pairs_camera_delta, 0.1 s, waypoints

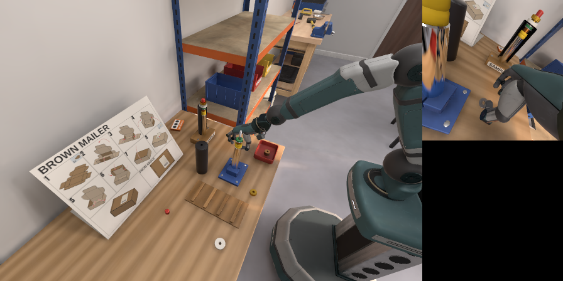R 117 29 856, -13 80 58, -79 -44 43, 22, tips 17 21 106, 17 73 107, 6 44 74. Base. Camera 1440, 3 -72 -70

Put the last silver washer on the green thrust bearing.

position x=+1 y=+2 z=+6 rotation rx=+0.1 ry=-0.1 rz=-0.1 grip=-1 thumb thumb_x=+0 thumb_y=+0 thumb_z=+1 index index_x=+0 index_y=+0 index_z=+1 middle middle_x=+0 middle_y=+0 middle_z=+0 | base forward=+0 left=+0 turn_left=+0.0
